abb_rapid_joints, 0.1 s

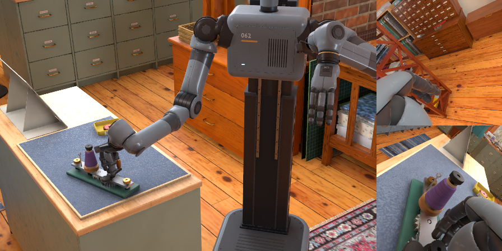R joints 21 10 20 72 -31 -110 111, 477 -503 86, 0 0 -100, -69 -72 0, 29, tips 16 24 124, 26 70 125, 6 69 125, -13 41 61. L joints 41 64 -19 130 57 -98 54, 557 214 429, 0 1 -100, -100 1 0, 96, tips 17 13 122, 29 -106 123, 6 -107 125, -18 -107 121. Torso joints 723. Base. Camera 1977 251 1094, -85 -26 -45, -27 96 -3
T_ROB_R: MoveAbsJ [21.5,10.0,19.9,71.6,-31.0,-109.8,110.7], vmax, fine, tool0;
T_ROB_R: g_MoveTo 28.9;
T_ROB_R: Set_thumb [16.4,24.0,123.7];
T_ROB_R: Set_index [25.6,69.6,125.3];
T_ROB_R: Set_middle [5.6,69.3,124.9];
T_ROB_R: Set_ring [-13.3,41.0,60.6];
T_ROB_L: MoveAbsJ [40.9,64.3,-18.5,130.3,57.4,-97.6,54.0], vmax, fine, tool0;
T_ROB_L: g_MoveTo 96.0;
T_ROB_L: Set_thumb [16.9,12.7,122.0];
T_ROB_L: Set_index [29.1,-106.0,123.5];
T_ROB_L: Set_middle [5.6,-106.9,124.6];
T_ROB_L: Set_ring [-18.0,-107.0,121.0];
Set_torso [723.0];
Set_base [0.0,0.0,0.0];

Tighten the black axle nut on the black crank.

T_ROB_R: MoveAbsJ [12.0,11.6,13.2,83.0,-28.0,-101.5,94.5], vmax, fine, tool0;
T_ROB_R: g_MoveTo 28.4;
T_ROB_R: Set_thumb [16.3,24.5,123.7];
T_ROB_R: Set_index [25.4,69.3,125.3];
T_ROB_R: Set_ring [-13.3,40.0,65.6];
T_ROB_L: MoveAbsJ [41.0,64.3,-18.5,130.3,57.4,-97.6,54.0], vmax, fine, tool0;
